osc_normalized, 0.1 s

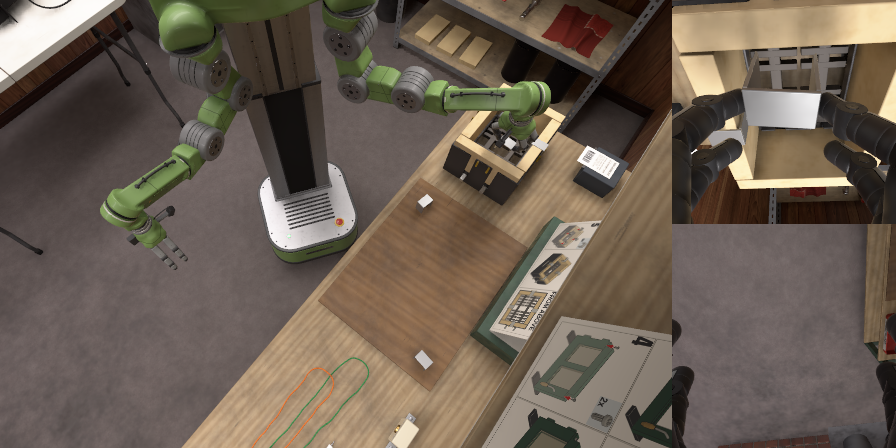R 375 -462 156, 0 0 -100, 89 46 0, 126, tips 18 -74 147, 18 74 147, -18 74 147, -18 -74 147. L 375 607 251, -17 26 -95, -86 -51 1, 40, tips 18 26 146, 18 -30 149, -18 -37 147, -18 37 147. Base. Camera 943 -63 1305, -39 8 -92, 28 96 -3

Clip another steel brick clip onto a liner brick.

[0.000, 0.000, 0.000, 0.000, 0.000, 0.000, -1.00, 0.000, 0.000, 0.000, 0.000, 0.000, 0.000, 0.000, 0.000, 0.000, 0.000, 0.000, 0.000, -0.108, 0.089, 0.003, 0.005, 0.001, 0.020, 0.60, 0.000, 0.000, 0.000, 0.000, 0.000, 0.000, 0.000, 0.000, 0.000, 0.000, 0.000, 0.000, 0.000, 0.000, 0.000]
